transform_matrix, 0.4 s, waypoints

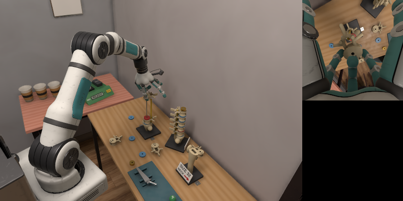R 673 205 287, 13 -11 -98, -99 2 -14, 93, tips 0 -113 134, 103 -33 136, 18 24 154, 12 -17 93, -28 -9 155. Base. Camera -75 -541 963, 60 57 -56, 70 -72 1
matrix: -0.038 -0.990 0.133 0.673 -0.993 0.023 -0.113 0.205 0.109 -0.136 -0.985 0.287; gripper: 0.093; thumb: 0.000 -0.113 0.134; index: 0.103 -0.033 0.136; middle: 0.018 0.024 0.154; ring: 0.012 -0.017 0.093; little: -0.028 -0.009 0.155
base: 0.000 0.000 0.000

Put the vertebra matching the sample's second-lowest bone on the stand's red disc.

matrix: -0.060 -0.958 0.281 0.670 -0.973 -0.007 -0.230 0.208 0.222 -0.288 -0.932 0.272; gripper: 0.078; index: 0.102 -0.033 0.136; middle: 0.009 0.016 0.151; little: -0.017 -0.003 0.151
